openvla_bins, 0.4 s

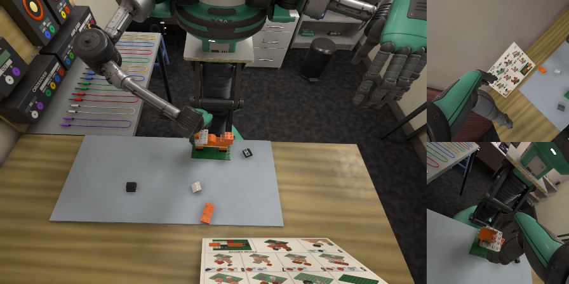R -63 -36 717, -3 53 85, 20 -83 53, 66, tips 15 6 124, 24 88 125, 6 87 125, -10 41 62, -22 40 55. L 280 -124 384, -3 53 85, 28 -81 51, 96, tips 15 12 123, 21 -106 124, 4 -106 125, -13 -107 122, -28 -104 102. Base. Camera 739, 3 -53 -85

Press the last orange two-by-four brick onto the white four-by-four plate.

130 137 120 125 159 178 197 128 128 128 128 128 128 128 128 128 128 128 129 129 127 130 128 128 128 128 128 128 255 128 128 128 128 128 128 128 128 128 128 128 128 128 128 128 128 128 128
